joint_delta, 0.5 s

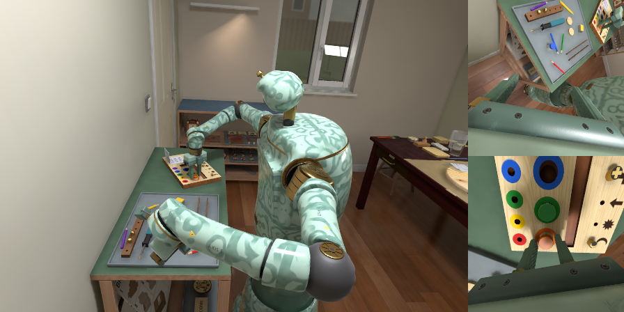R joints 103 78 -115 116 -123 84 -114, 398 -392 47, 0 0 -100, -78 -63 -1, 35. L joints 117 80 -105 111 151 -86 8, 425 297 220, 2 -60 -80, -68 -59 43, 105. Torso joints 298. Base. Camera 367 873 735, -11 -90 -41, -99 10 6

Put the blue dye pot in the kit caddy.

R529496494514503524504500 L499500500499500500499500 B500500500
